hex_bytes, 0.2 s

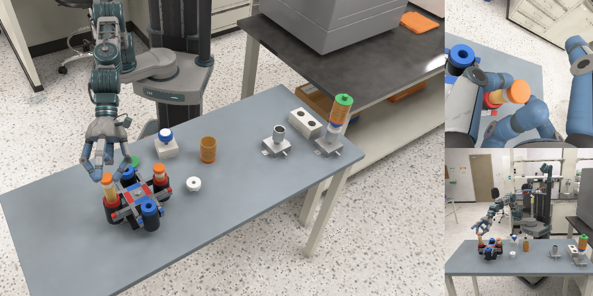R -277 830 667, 6 61 -79, -100 0 -7, 30, tips 0 -24 157, 93 0 158, 0 25 157, 23 0 99. Base. Camera 1055, 3 73 69, 100 -4 0

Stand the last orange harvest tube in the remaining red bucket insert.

74F806894800800800E79800800800800800800800800800800800800800800800
